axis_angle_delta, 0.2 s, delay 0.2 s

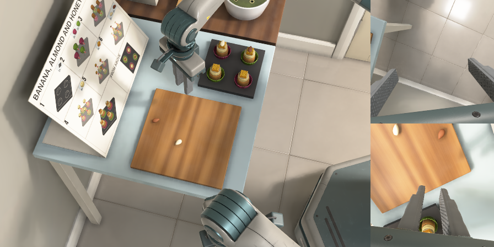R 631 -421 101, -2 0 -100, 41 -91 -1, 27. L 688 78 260, 0 0 -100, 0 100 0, 128. Base. Camera 802 283 1307, -10 -44 -89, -96 27 -2

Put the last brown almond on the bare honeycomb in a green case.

right position: 9.7 3.6 -4.3; rotation: -0.01 -0.07 -1.00 14.6
left position: 0.0 0.0 0.0; rotation: -0.98 0.19 -0.03 0.1
base: 0.0 0.0 0.0
